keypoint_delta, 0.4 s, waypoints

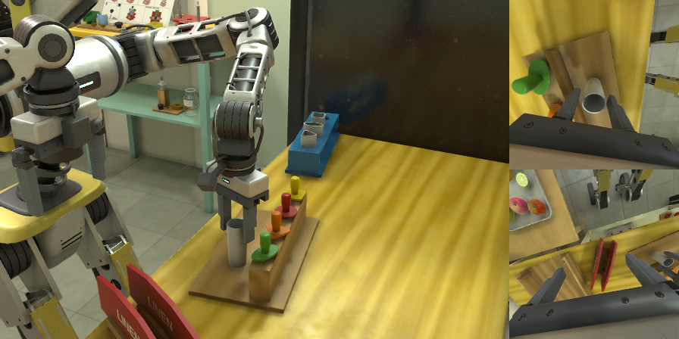R -265 386 711, 0 100 0, 50 0 87, 110. L -32 553 864, 0 100 0, -71 0 71, 49. Base. Camera 1497, 0 45 89, 100 0 0

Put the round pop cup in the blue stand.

R500500500 L500500500516500485485500516
